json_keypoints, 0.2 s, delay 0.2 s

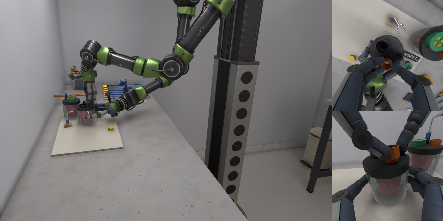R 625 -21 905, 98 5 -18, 5 -100 0, 77, tips 0 -46 145, 12 48 146, -12 48 146. L 613 -32 975, 0 0 -100, 34 -94 0, 13, tips 0 16 144, 12 -15 147, -12 -14 146. Base. Camera 583 1108 1312, -28 -90 -33, -96 28 3
{"right": {"points": [507.0, -26.3, 926.1, 622.7, 27.9, 905.1, 627.3, -69.1, 905.0], "thumb": [0.0, -46.4, 145.3], "index": [11.5, 47.8, 146.2], "middle": [-11.5, 47.8, 146.0]}, "left": {"points": [613.6, -32.3, 1094.6, 618.8, -47.8, 974.5, 607.6, -16.5, 974.6], "thumb": [0.0, 15.7, 144.2], "index": [11.5, -14.9, 146.5], "middle": [-11.5, -14.3, 146.3]}, "base": [0.0, 0.0, 0.000]}

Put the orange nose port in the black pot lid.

{"right": {"points": [506.5, -26.5, 924.7, 622.5, 20.3, 903.4, 626.4, -62.1, 903.4], "thumb": [0.0, -22.5, 142.3], "index": [11.5, 28.3, 144.7], "middle": [-11.5, 28.2, 144.6]}, "left": {"points": [613.9, -31.9, 1074.5, 617.0, -41.2, 954.4, 610.2, -22.3, 954.5], "thumb": [0.0, -16.1, 125.0], "index": [11.5, 14.1, 131.5], "middle": [-11.5, 13.1, 132.4]}, "base": [0.1, 0.0, 0.000]}
